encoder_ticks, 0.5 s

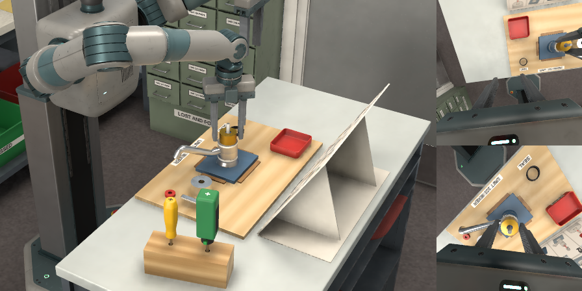R joints 126 23 -117 105 -60 73 120, 553 -83 111, 0 0 -100, 77 64 0, 57. L joints 119 36 -83 109 -59 105 -102, 486 160 254, 0 0 -100, 1 -100 0, 63. Torso joints 596. Camera 1344 -1508 1150, -42 72 -55, 86 51 1
3476,2310,722,3243,1361,2877,3414,57,3406,2460,1106,3283,1376,3239,892,63,596

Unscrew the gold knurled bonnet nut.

3495,2301,697,3246,1375,2857,3573,17,3406,2461,1106,3283,1376,3239,892,63,596
